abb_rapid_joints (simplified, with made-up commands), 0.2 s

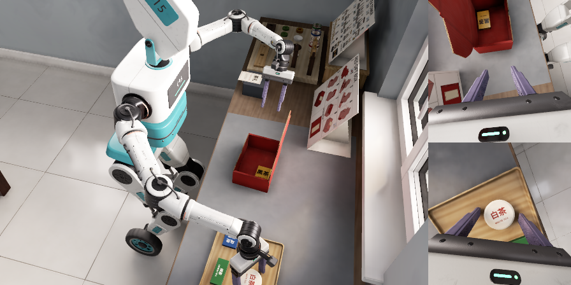R joints 81 49 -90 49 -94 74 -148, 590 -507 20, 11 -8 -99, -52 -85 1, 102. L joints 96 57 -91 95 -66 79 -55, 480 216 160, -1 -42 -91, -100 2 0, 60. Torso joints 291. Base. Camera 629 -1070 1298, -20 65 -74, 95 32 2
T_ROB_R: MoveAbsJ [81.3,49.4,-90.4,48.8,-94.2,74.5,-148.5], v10, fine, tool0;
T_ROB_R: g_MoveTo 102.1;
T_ROB_L: MoveAbsJ [96.1,57.2,-91.4,94.6,-66.1,78.9,-54.9], v10, fine, tool0;
T_ROB_L: g_MoveTo 59.9;
Set_torso [291.3];
Set_base [0.0,0.0,0.0];

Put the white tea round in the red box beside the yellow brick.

T_ROB_R: MoveAbsJ [81.3,49.5,-90.4,48.9,-94.3,74.4,-148.5], v10, fine, tool0;
T_ROB_R: g_MoveTo 71.1;
